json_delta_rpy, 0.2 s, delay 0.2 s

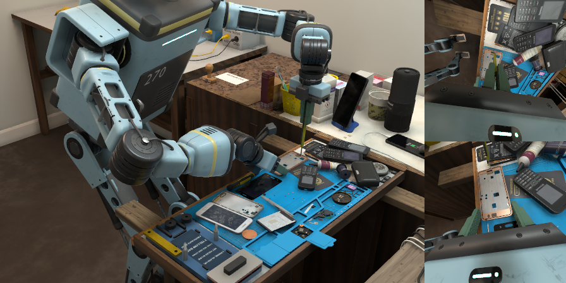R 461 26 781, 19 75 -64, 97 -26 -1, 67. L 502 146 892, -2 1 -100, 96 -26 -2, 6. Base. Camera 945 -1145 1535, -45 76 -47, 86 51 0

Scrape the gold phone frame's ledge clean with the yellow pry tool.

{"right": {"grip": 0.52}, "left": {"position": {"x": -13.6, "y": 3.1, "z": 0.0}, "grip": 0.00}}
